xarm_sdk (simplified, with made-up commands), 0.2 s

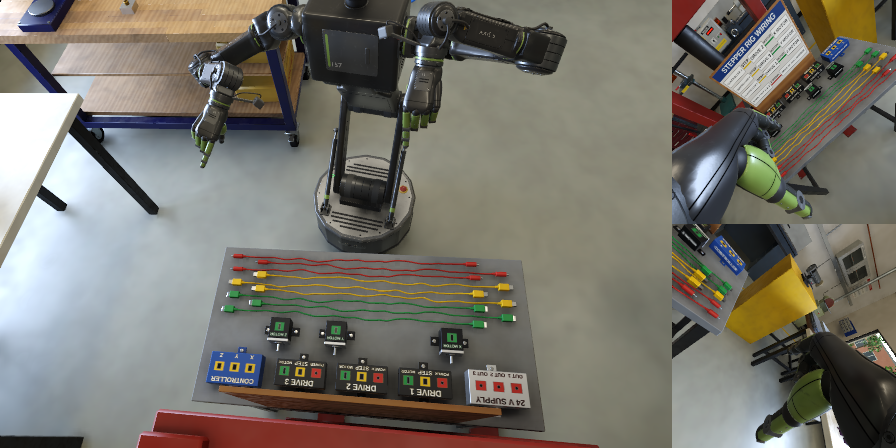R 451 -334 212, 23 -31 -92, 97 1 24, 72, tips 15 -12 123, 15 106 124, 6 43 75, -10 40 66, -21 39 59. L 395 228 402, 0 0 -100, -100 0 0, 72, tips 15 12 123, 15 -106 124, 6 -44 74, -10 -40 67, -21 -39 60. Base. Camera 1049 289 1137, -43 -19 -88, -27 96 -8
right.set_servo_cartesian([451.2, -333.8, 212.1, 165.4, 17.3, 85.9])
right.set_gripper_position(634)
right.move_thumb(15.1, -12.3, 123.0)
right.move_index(15.3, 105.6, 123.7)
right.move_middle(5.8, 43.2, 74.8)
right.move_ring(-10.1, 39.6, 66.4)
right.move_little(-21.1, 39.1, 59.2)
left.set_servo_cartesian([395.2, 227.8, 401.8, -179.8, -0.1, -89.9])
left.set_gripper_position(637)
left.move_thumb(15.1, 12.3, 123.0)
left.move_index(15.4, -105.5, 123.8)
left.move_middle(6.0, -43.7, 74.4)
left.move_ring(-9.8, -40.0, 66.5)
left.move_little(-21.2, -39.0, 59.6)
base.move(0.0, 0.0, 0.0)

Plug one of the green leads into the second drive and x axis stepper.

right.set_servo_cartesian([454.0, -332.5, 210.9, 165.5, 17.3, 85.9])
right.set_gripper_position(637)
right.move_thumb(14.9, -12.0, 123.1)
right.move_index(15.4, 105.7, 124.1)
right.move_middle(5.8, 43.2, 74.7)
right.move_ring(-10.1, 39.8, 66.1)
right.move_little(-21.3, 39.1, 59.7)
left.set_servo_cartesian([398.9, 228.5, 400.3, -180.1, -0.1, -89.9])
left.set_gripper_position(636)
left.move_thumb(15.0, 12.0, 123.1)
left.move_index(15.4, -105.7, 124.1)
left.move_middle(5.7, -43.1, 74.7)
left.move_ring(-9.9, -40.2, 66.5)
left.move_little(-20.6, -39.0, 59.8)
base.move(31.0, 2.8, 1.0)
